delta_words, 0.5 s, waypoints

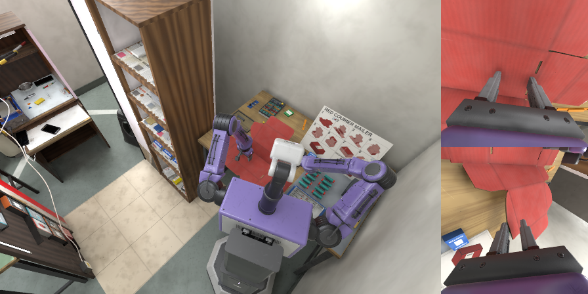R 405 1152 780, -23 59 77, -78 -59 22, 26. L 164 1285 839, 15 98 15, -71 0 70, 56. Base. Camera 1442, 0 82 58, 100 0 0

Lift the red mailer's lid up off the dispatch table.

R right 6 up 14 near 17 tipaway 0 close 1 L down 9 away 2 tipaway 0 open 1 B500500500
